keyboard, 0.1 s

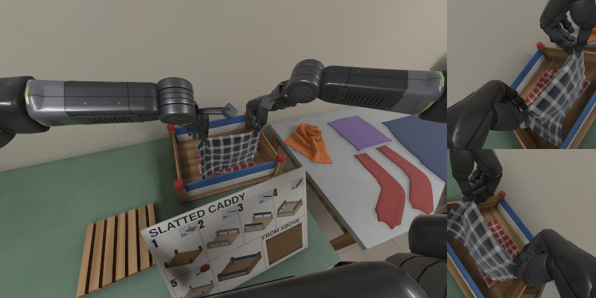R 105 368 429, 0 100 0, -63 0 78, 0, tips 18 33 125, 22 48 125, 5 48 126, -12 47 122, -28 49 109. L -66 368 377, 0 100 0, -9 0 -100, 0, tips 17 -45 124, 21 -59 125, 3 -51 125, -13 -50 122, -27 -51 109. Base. Head -10 48. Camera 623, 0 74 67, 100 0 0

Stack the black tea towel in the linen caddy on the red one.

R> f6 s4 L> f6 s4
